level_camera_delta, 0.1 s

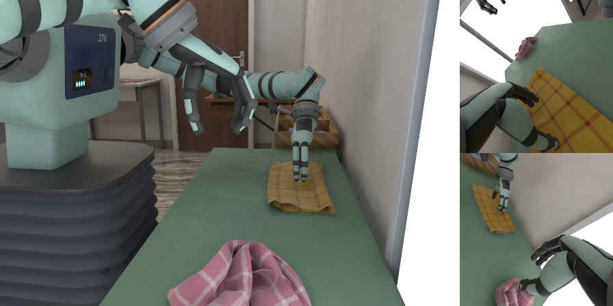R -18 95 439, 0 100 0, 96 0 27, 36, tips 13 15 105, 18 64 106, 4 63 105. L 149 262 728, 0 100 -1, 15 1 99, 64, tips 12 -1 105, 18 -78 106, 4 -78 106. Base. Camera 297, 0 29 96, 100 1 0

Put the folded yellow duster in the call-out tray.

R500500500500500500501t500500500i500500500m500499500 L500511500500500500501t500500500i500500500m500500500 B500500500
